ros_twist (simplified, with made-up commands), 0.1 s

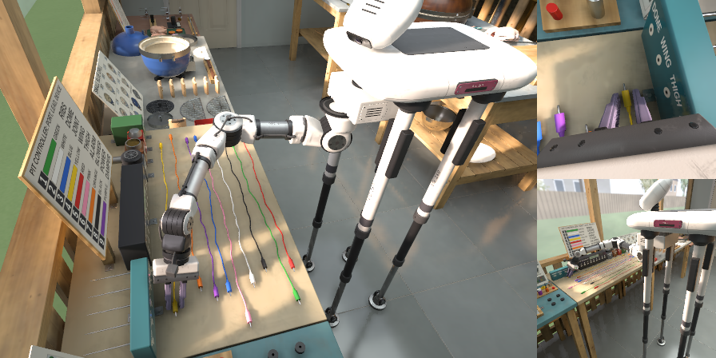R 829 361 22, 18 50 -85, 98 -1 20, 23. Base. Camera 766 849 882, -25 -70 -67, -96 29 5

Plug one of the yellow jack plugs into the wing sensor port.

twist: {linear: {x: 0.003, y: -0.009, z: -0.022}, angular: {x: 0.00, y: 0.00, z: 0.00}}
gripper: {position: 0.023}
cmd_vel: {linear: {x: 0.000, y: 0.000}, angular: {z: 0.00}}
